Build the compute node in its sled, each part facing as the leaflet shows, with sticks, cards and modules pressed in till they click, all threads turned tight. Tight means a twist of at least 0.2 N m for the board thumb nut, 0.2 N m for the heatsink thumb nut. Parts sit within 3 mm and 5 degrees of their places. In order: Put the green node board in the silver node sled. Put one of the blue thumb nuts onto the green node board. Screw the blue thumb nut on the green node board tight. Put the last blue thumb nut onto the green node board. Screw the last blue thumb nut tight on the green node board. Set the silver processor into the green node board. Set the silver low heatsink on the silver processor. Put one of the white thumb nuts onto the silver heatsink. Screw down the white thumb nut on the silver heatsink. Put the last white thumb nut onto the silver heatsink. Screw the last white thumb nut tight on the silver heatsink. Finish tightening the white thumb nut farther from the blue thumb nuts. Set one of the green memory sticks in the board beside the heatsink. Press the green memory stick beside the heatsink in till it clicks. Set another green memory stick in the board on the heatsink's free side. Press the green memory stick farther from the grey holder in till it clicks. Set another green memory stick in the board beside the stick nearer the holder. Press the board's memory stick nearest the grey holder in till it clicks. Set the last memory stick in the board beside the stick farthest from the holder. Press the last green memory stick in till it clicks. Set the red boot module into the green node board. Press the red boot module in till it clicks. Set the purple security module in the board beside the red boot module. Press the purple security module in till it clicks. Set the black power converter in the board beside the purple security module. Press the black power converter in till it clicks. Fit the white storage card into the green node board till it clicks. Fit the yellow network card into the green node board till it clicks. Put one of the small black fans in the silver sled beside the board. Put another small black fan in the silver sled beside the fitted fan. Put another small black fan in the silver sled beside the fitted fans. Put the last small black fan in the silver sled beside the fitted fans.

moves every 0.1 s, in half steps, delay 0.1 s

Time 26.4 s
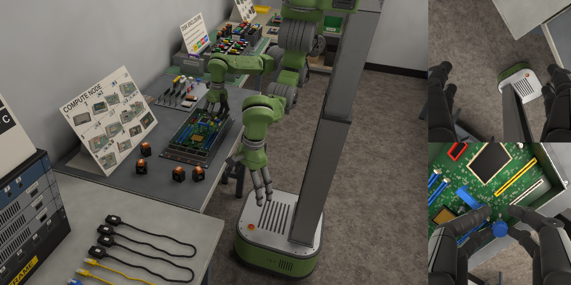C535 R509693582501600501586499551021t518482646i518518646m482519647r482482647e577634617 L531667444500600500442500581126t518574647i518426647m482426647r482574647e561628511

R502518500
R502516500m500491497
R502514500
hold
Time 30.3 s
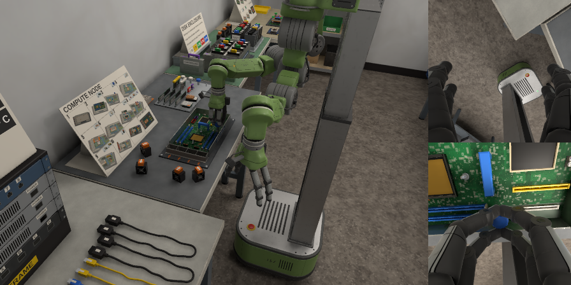C535 R511697578504600498556499583000t519496646i518505645m482506646r482497645e577634616 L531667444500600500442500581126t518574647i518426647m482426647r482574647e561628511

R504498501504614499500
R504498501504614499500
R504498501504614499500e500510500
R504498501504614499500
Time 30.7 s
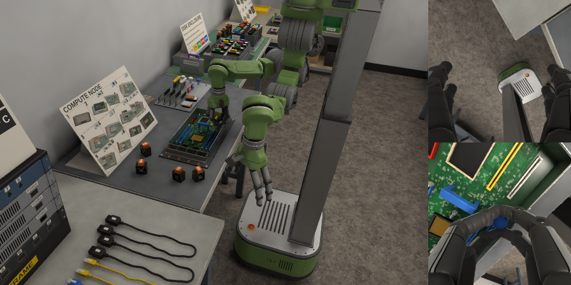C535 R511697578503600499597497522000t519496646i518505645m482506646r482497645e577637616 L531667444500600500442500582126t518574647i518426647m482426647r482574647e561628511

R504496501504614499500
R504498501504614499500
R502498500504614499500
R502498500504614499500
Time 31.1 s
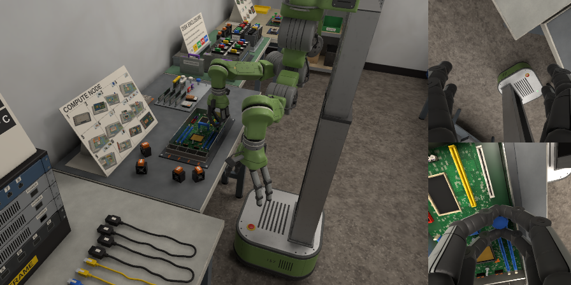C535 R512697578503600499580497440000t519496646i518505645m482506646r482497645e577640616 L531667444500600500442500582126t518574647i518426647m482426647r482574647e561628511

R504498501502614498500
R504498501502614498500
R502498500504616499500
R502498500504614499500e496508497
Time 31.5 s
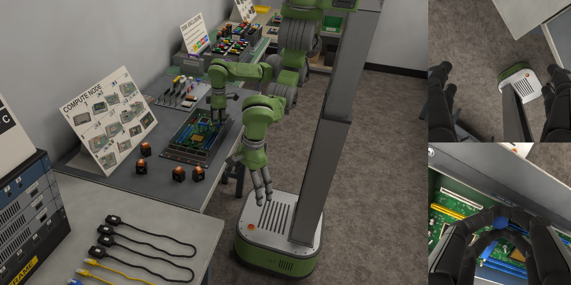C535 R512697578503600499507499400000t519496646i518505645m482506646r482497645e577644616 L531667444500600500442500582126t518574647i518426647m482426647r482574647e561628511

R502498500504614499500
R504498501504614499500
R502498500504614499500
R502498500502614498500
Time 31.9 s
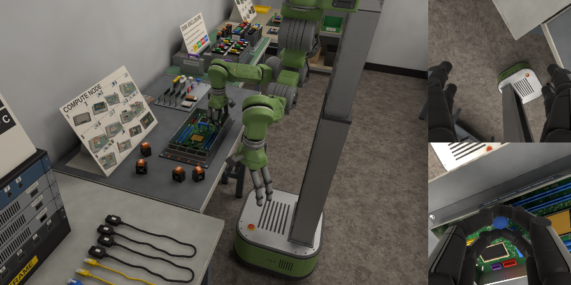C535 R512697578503600500429502430000t519496646i518505646m482506646r482497645e576646615 L531667444500600500442500581126t518574647i518426647m482426647r482574647e561628511

R502498502502616498500
R502498502504614499500
R502498500504606499500t499535473i500455460m500454459r500545459
R502498500502570500500t499526482i500464473m500463472r500535473
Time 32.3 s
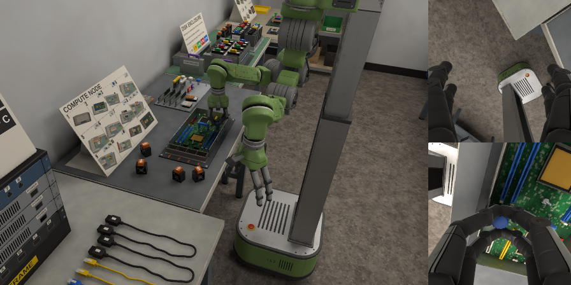C535 R512697578504600499402504517000t519496646i518505645m482506646r482497645e575650615 L531667444500600500442500581126t518574647i518426647m482426647r482574647e561628511

R502498502500532500500t500506494i500487492m500486491r500511492
Rt500492500i500506500m500505500r500491501
Rt500491500i500509501m500508500r500489501
R504498501t500493501m500507501
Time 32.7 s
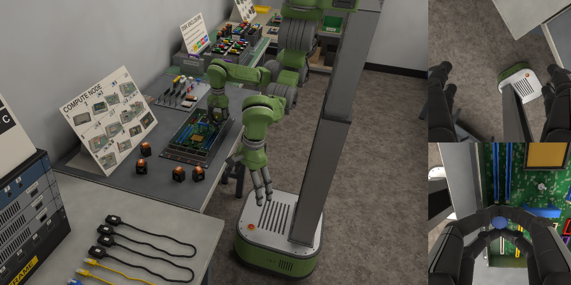C535 R511697578504600499405504531002t519490646i518508645m482509645r482492645e575650615 L531667444500600500442500582126t518574647i518426647m482426647r482574647e561628511

R504498501i500507502r500493502
R502498500500492502500i500503501r500497501
R502498500500452502500r500499500
R502496500498410502500
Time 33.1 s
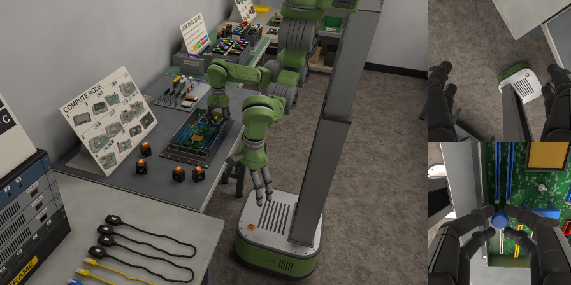C535 R512697578503600499401504516012t519486646i518514647m482513646r482486647e576650615 L531667444500600500442500582126t518574647i518426647m482426647r482574647e561628511

R504496503496390501500
R504498503496386501500
R502500500496386501500
R502500500496386501500
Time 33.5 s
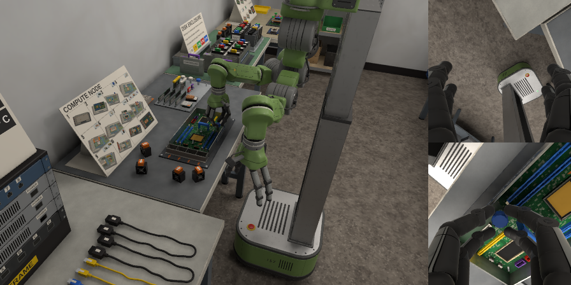C535 R512697578503600499423502437012t519486646i518514647m482514646r482486646e576648615 L531667444500600500442500582126t518574647i518426647m482426647r482574647e561628511

R502498500498386502500
R502498502498386502500
R502500502496386501500
R502498500496386501500
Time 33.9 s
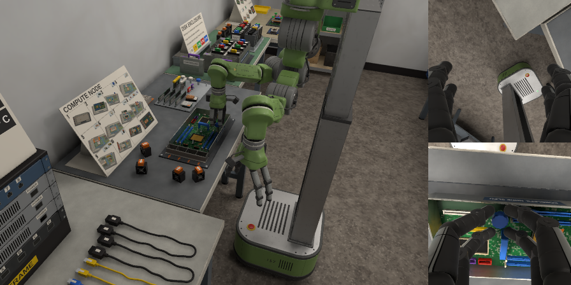C535 R512697578503600500487500401012t519486646i518514647m482514646r482486646e576646615 L531667444500600500442500582126t518574647i518426647m482426647r482574647e561628511

R504498501496386501500
R504500501496386501500
R502500502495386503500
R502498502496386501500
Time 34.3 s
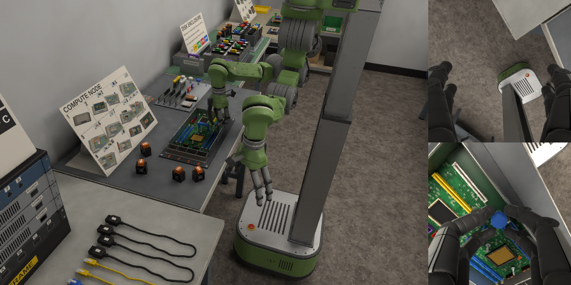C535 R512697578503600499574497433012t519486646i518514647m482514646r482486646e577643616 L531667444500600500442500582126t518574647i518426647m482426647r482574647e561628511

R502498500496386501500
R502498500495386503500
R502498502495386503500
R502498502498386502500
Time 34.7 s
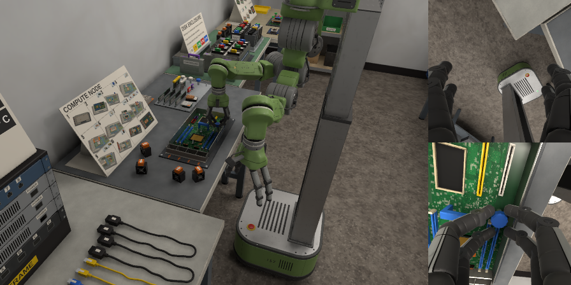C535 R512697578503600498599497513012t519486646i518514647m482514646r482486646e577640616 L531667444500600500442500582126t518574647i518426647m482426647r482574647e561628511

R502500500498386502500
R504500501496386501500
R502498500496386501500
R502498502496386501500
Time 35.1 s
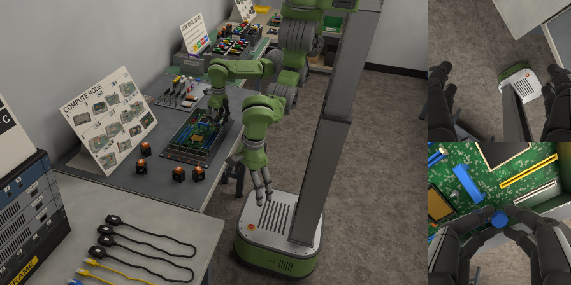C535 R512697578504600499563499578012t519486646i518514647m482514646r482486646e577638616 L531667444500600500442500582126t518574647i518426647m482426647r482574647e561628511

R502498500495386503500
R502498500495386503500
R502498500496386501500
R502500502496386501500t500502500i500497500m500498500r500502500
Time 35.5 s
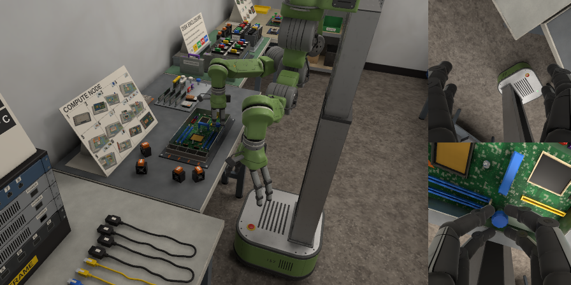C535 R512697578504600499482502598012t519486646i518514647m482514646r482486646e577635616 L531667444500600500442500582126t518574647i518426647m482426647r482574647e561628511

R502502502496386501500t500504500i500495500m500496500r500504500
R504502501496394501500t500504500i500495500r500504500
R502500500498430502500t500504500i500495500m500496500r500505500
R502498502500476500500t500504500i500495500m500496500r500505500
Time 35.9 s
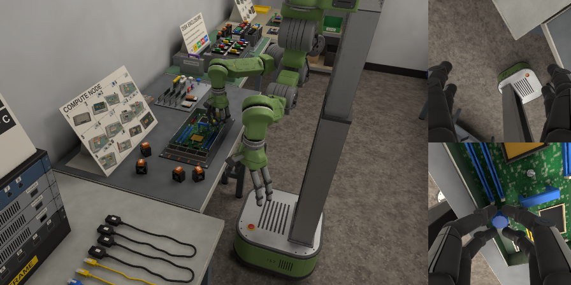C535 R512697578504600499415504553003t519490646i518509647m482510646r482489646e577631616 L531667444500600500442500582126t518574647i518426647m482426647r482574647e561628511

R502498502500540500500t500504500i500495500m500496500r500505500
R502498500502590500500t500502500i500499499m500495500r500505500
R502498500504612499500t500507497i500488495m500489496r500510496
R502498502504614499500t500522488i500468480m500470481r500530481
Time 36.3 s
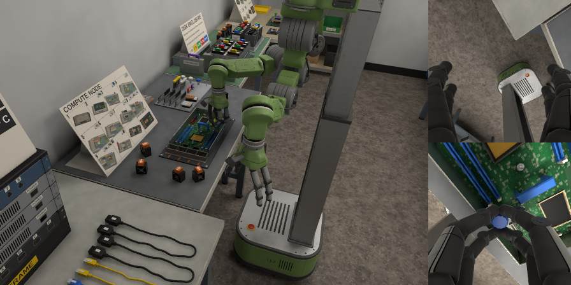C535 R512697578504600499444503583000t519493647i518507647m482507647r482494647e577633616 L531667444500600500442500581126t518574647i518426647m482426647r482574647e561628511

R502500502504614499500t500533477i500455463m500456463r500543463
R504498501504614499500t500535473i500453457m500454457r500546458
R504498501504614499500m500454458
R502498500502616498500t499534474m500455459
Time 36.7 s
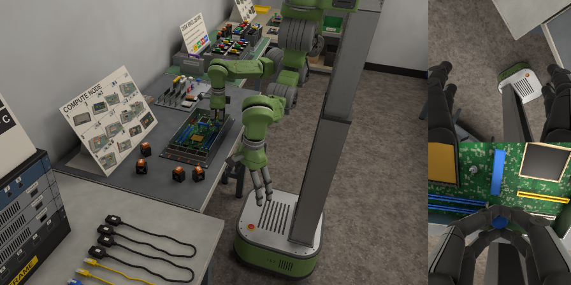C535 R512697578504600499526500596000t519495645i518504646m482505645r482496645e577636616 L531667444500600500442500582126t518574647i518426647m482426647r482574647e561628511

R502498500504614499500
R502498500504614499500r500544460
R502498500504614499500
R502496500504614499500
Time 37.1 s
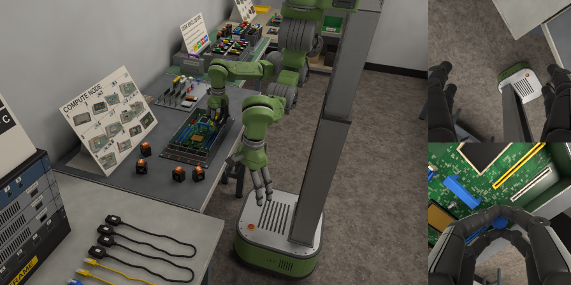C535 R512697578503600498594497533000t519495645i518504646m482505645r482496645e577641616 L531667444500600500442500582126t518574647i518426647m482426647r482574647e561628511

R502498500504616499500
R502498500504614499500
R502496502504614499500
R502498502504614499500
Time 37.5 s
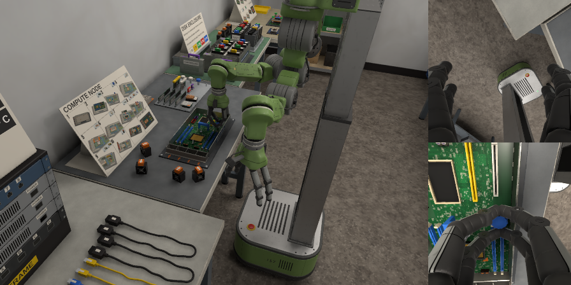C535 R512697578503600499591497459000t519495645i518504646m482505645r482496645e577644616 L531667444500600500442500582126t518574647i518426647m482426647r482574647e561628511

R502498502504614499500
R504498501504614499500
R502498502504614499500
R502498502504614499500
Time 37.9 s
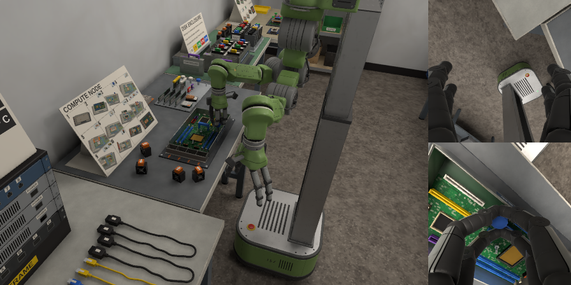C535 R512697578503600499528498404000t519495645i518504646m482505645r482496645e577647616 L531667444500600500442500581126t518574647i518426647m482426647r482574647e561628511

R502498502504614499500
R504498501502614498500
R504498503502616498500
R502498502504614499500
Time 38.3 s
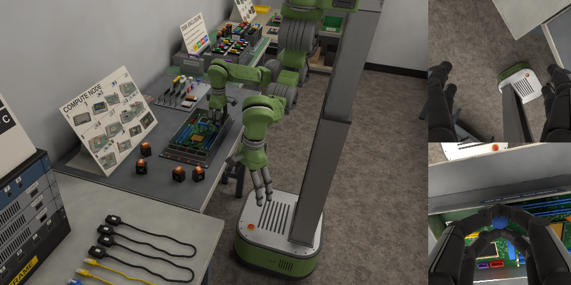C535 R512697578503600499445501416000t519495645i518504646m482505645r482496645e576650615 L531667444500600500442500581126t518574647i518426647m482426647r482574647e561628511

R504498501504614499500
R504498501504614499500
R502498500502614498500
R504498503502608498500i500454459m500455460r500544461
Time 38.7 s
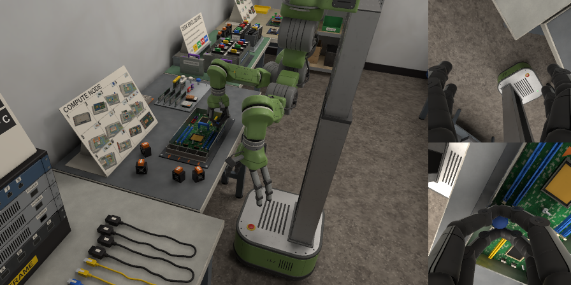C535 R511697578504600499400504497000t519495645i518504646m482505645r482496645e575653615 L531667444500600500442500582126t518574647i518426647m482426647r482574647e561628511

R504498501502572500500t500525483i500464472m500464473r500534474
R504498501502530500500t500507495i500487492m500487492r500511493
R504498501500508500500t500492501i500507500m500506500r500492501
Rt499491501i500510501m500508501r500490501
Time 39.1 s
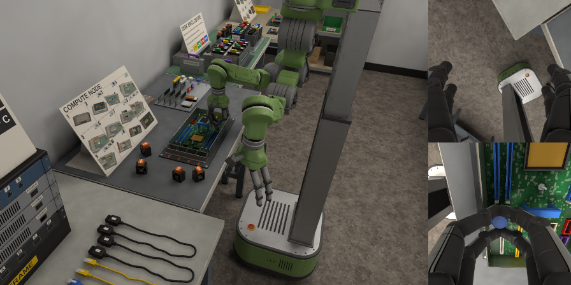C535 R512697578504600499405504531000t519494645i518505646m482506646r482496645e575653615 L531667444500600500442500582126t518574647i518426647m482426647r482574647e561628511

hold
R502498502i500508502
Ri500503501
Ri500501500
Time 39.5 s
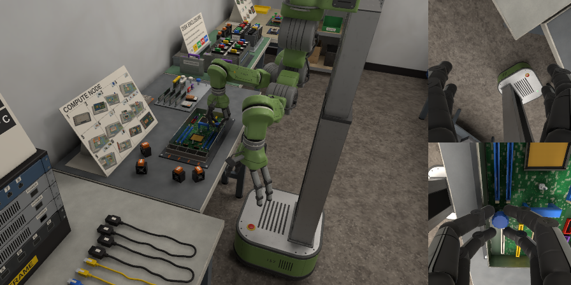C535 R512697578504600499405504531012t518486646i518514647m482513646r482487646e575654615 L531667444500600500442500581126t518574647i518426647m482426647r482574647e561628511

R502498500500474500500
R502496500498428502500
R502496500496398501500
R504498503496388501500
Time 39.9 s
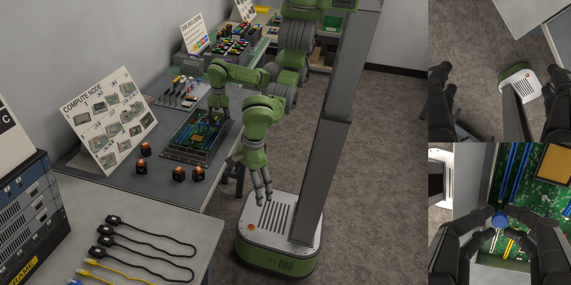C535 R512697578503600499400503496013t518486646i518514647m482513647r482486646e575653615 L531667444500600500442500582126t518574647i518426647m482426647r482574647e561628511

R502498502496384501500
R502498500496386501500
R502498500496386501500
R502500500498386502500
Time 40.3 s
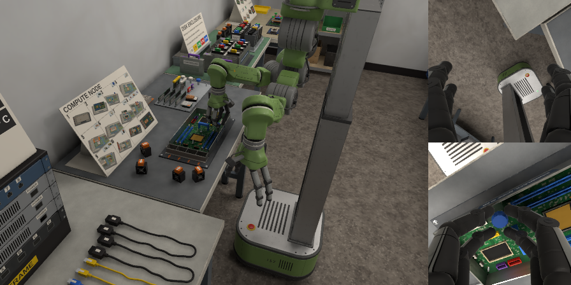C535 R512697578504600499438501422013t518486646i518514647m482513647r482486646e575651615 L531667444500600500442500582126t518574647i518426647m482426647r482574647e561628511

R502500500498386502500
R502498500496384501500
R504498503496386501500
R504498503495386503500
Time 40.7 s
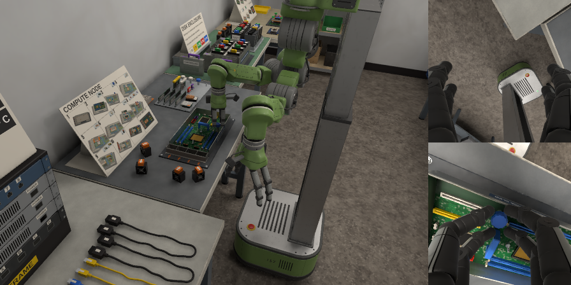C535 R512697578503600499519499402013t518486646i518514647m482513647r482486646e576649615 L531667444500600500442500582126t518574647i518426647m482426647r482574647e561628511

R504500501496386501500
R502500500496386501500
R502500502496386501500
R502498502496386501500
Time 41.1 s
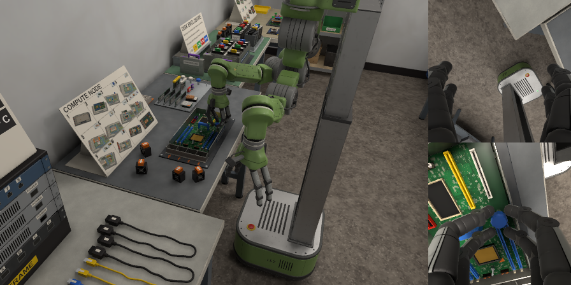C535 R512697578503600499587497451013t518486646i518514647m482513647r482486646e577646616 L531667444500600500442500582126t518574647i518426647m482426647r482574647e561628511

R502498500495386503500
R502498500495386503500
R502498502498386502500
R502498500498386502500
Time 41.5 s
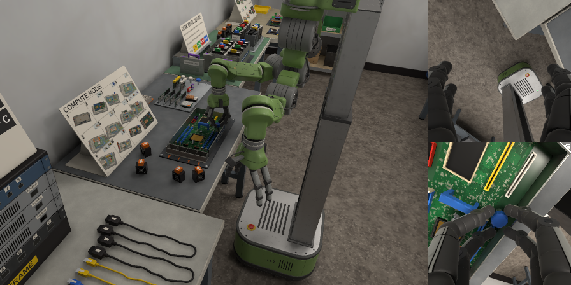C535 R512697578503600498594498534013t518486646i518514647m482513647r482486646e577644616 L531667444500600500442500581126t518574647i518426647m482426647r482574647e561628511

R502498500496384501500
R502498500496386501500
R502500502496386501500
R504500503496386501500
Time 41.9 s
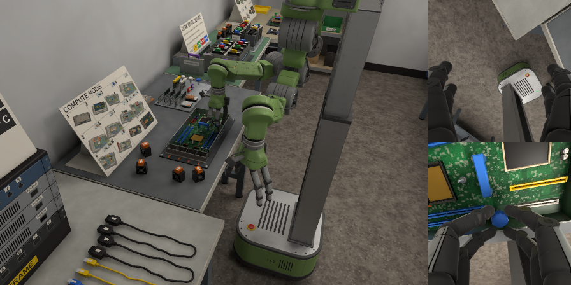C535 R511697578504600499536500593013t518486646i518514647m482513647r482486646e577640616 L531667444500600500442500582126t518574647i518426647m482426647r482574647e561628511

R504498503496386501500
R502498500495386503500
R502500500496384501500t500504500i500495500m500495500r500504500
R502502500496384501500
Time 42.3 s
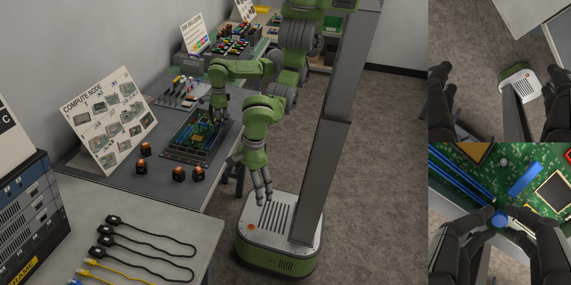C535 R512697578504600499452503588012t518486646i518514647m482513647r482486646e577637616 L531667444500600500442500582126t518574647i518426647m482426647r482574647e561628511

R502500500496410501500t500504500i500495500m500495500r500504500
R502500500498452502500t500504500i500495500m500495500r500504500
R502498502500508500500t500504500i500495500m500495500r500504500e498488500 Le500502498
R502498502502568498500t500504500i500495500r500504500e498494500
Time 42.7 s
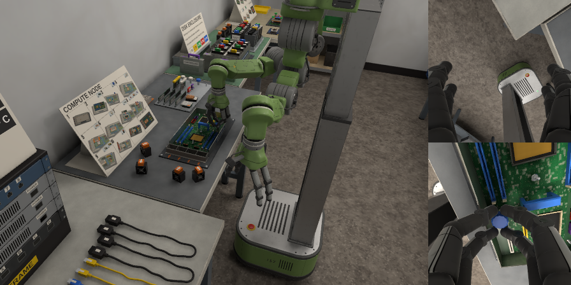C535 R512697578504600499415503552001t518491646i518508647m482508647r482491646e577635616 L531667444500600500442500582126t518574647i518426647m482426647r482574647e561628511

R502500500502604498500t500499500r500504500
R502500500504614499500t500514493i500479489m500478489r500520490
R504498503504614499500t500528482i500462472m500460471r500537473
R504498501504614499500t500537473i500454456m500451454r500546457
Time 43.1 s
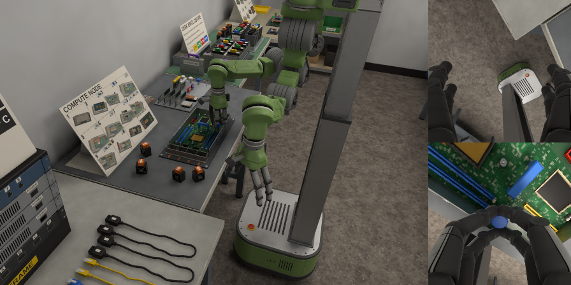C535 R512697578504600499473502596000t518493646i518504646m482505647r482494646e577636616 L531667444500600500442500581126t518574647i518426647m482426647r482574647e561629510

R502498500504616499500r500545458
R502498500504616501500i500455458m500453456r500545460
R502498500504614501500
R502496500504614499500
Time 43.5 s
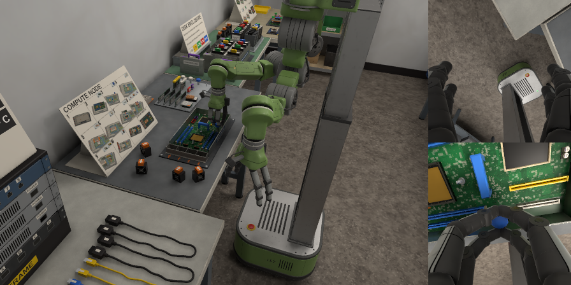C535 R512697578503600498556500583000t518495645i518503646m482505646r482496645e577640616 L531667444500600500442500582126t518574647i518426647m482426647r482574647e561629510

R502498502504614499500
R502498500502614498500
R502496500502616498500
R504498503504616499500
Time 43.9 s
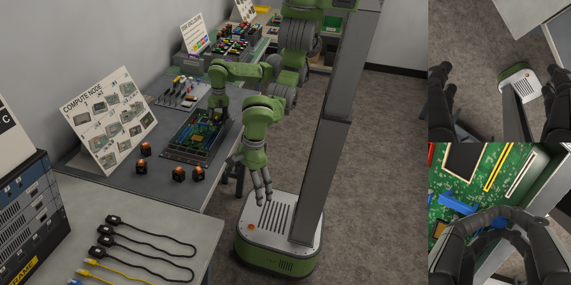C535 R512697578503600498599497512000t518495645i518503646m482505646r482496645e577643616 L531667444500600500442500581126t518574647i518426647m482426647r482574647e561629510

R504498501504614499500
R502498500504614499500
R502498500504614499500
R502498502504614499500
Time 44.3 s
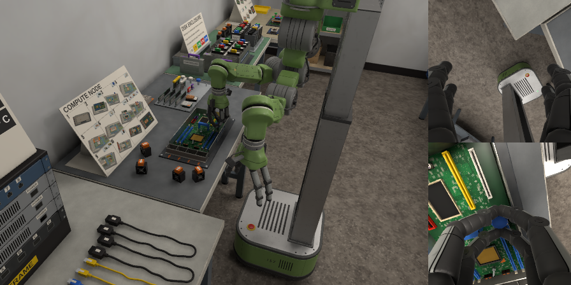C535 R511697578503600499565498424000t518495645i518503646m482505646r482496645e577647616 L531667444500600500442500581126t518574647i518426647m482426647r482574647e561629510

R504498501502614498500
R502498500502616498500
R502498502504616499500
R504496503505614497500
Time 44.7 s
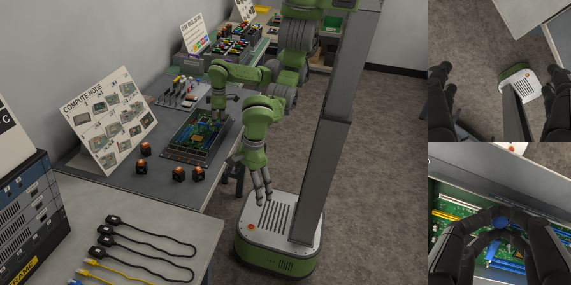C535 R511697578503600499496499400000t518495645i518503646m482505646r482496645e576649615 L531667444500600500442500582126t518574647i518426647m482426647r482574647e561629510

R502498500504614499500
R502498500502614498500
R504498503502614498500
R502498500502616498500
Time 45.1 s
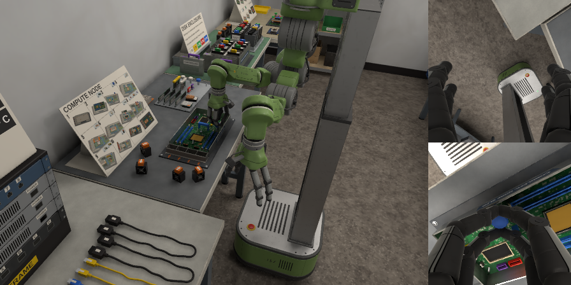C535 R512697578503600499422502438000t518495645i518504646m482505647r482496645e576652615 L531667444500600500442500582126t518574647i518426647m482426647r482574647e561629511

R502498500504614499500
R504498501504614499500
R504498501502590498500t500531478i500458463m500456461r500541466
R502498502502550500500t500517489i500475482m500473481r500524484
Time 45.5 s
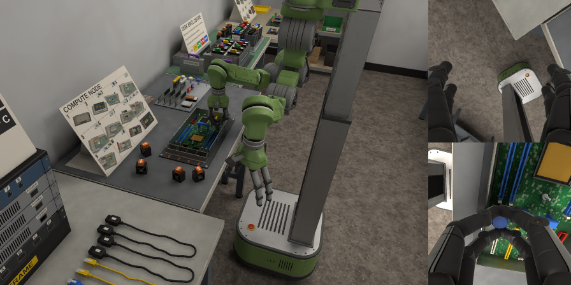C535 R512697578504600499403504523000t518495645i518504646m482505647r482496645e575654615 L531667444500600500442500582126t518574647i518426647m482426647r482574647e561629511

R502498500500518500500t500499499i500500498m500499497r500500499
Rt500492501i500510501m500509500r500490502
hold
Ri500509502
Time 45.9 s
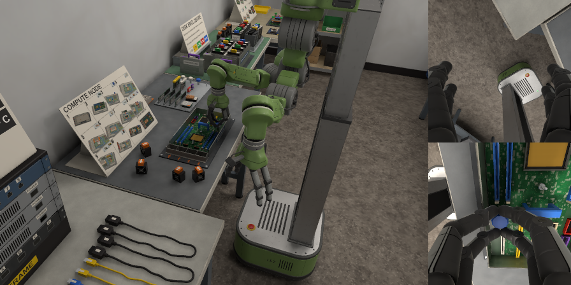C535 R512697578504600499405504531002t518490646i518507645m482509646r482492645e575654615 L531667444500600500442500582126t518574647i518426647m482426647r482574647e561629510

R502498502
Ri500502500
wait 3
R504498501
hold
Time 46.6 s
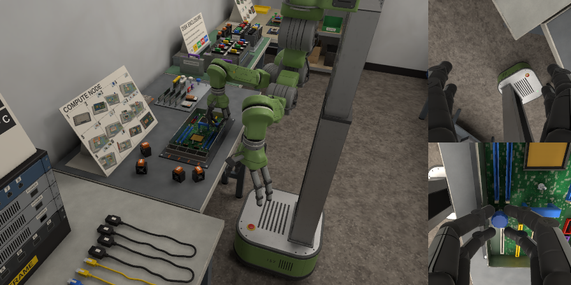C535 R512697578504600499405504531012t518486646i518514646m482514647r482486647e575654615 L531667444500600500442500581126t518574647i518426647m482426647r482574647e561629510

hold
hold
R504498503500452502500
R504496503498404502500
R502496500496388501500
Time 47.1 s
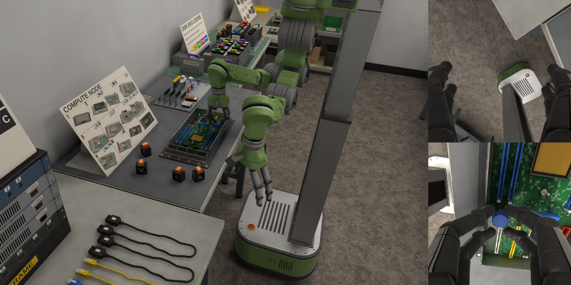C535 R512697578503600499400504506012t518486646i518514646m482514647r482486647e575654615 L531667444500600500442500581126t518574647i518426647m482426647r482574647e561629510

R502498500496386501500
R502500502496384501500
R502500500496386501500
R502498500496386501500
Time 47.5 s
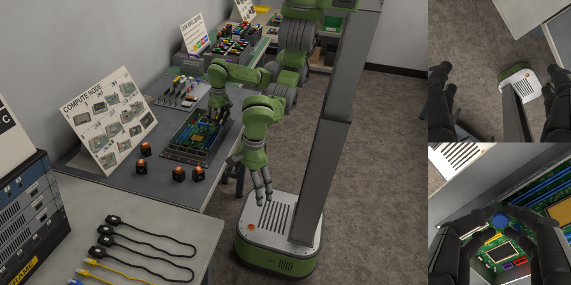C535 R512697578504600499430502429012t518486646i518514646m482514647r482486647e575652615 L531667444500600500442500581126t518574647i518426647m482426647r482574647e561629510

R502498500496386501500
R502498500495386503500
R504500503495386503500
R502498502498386502500
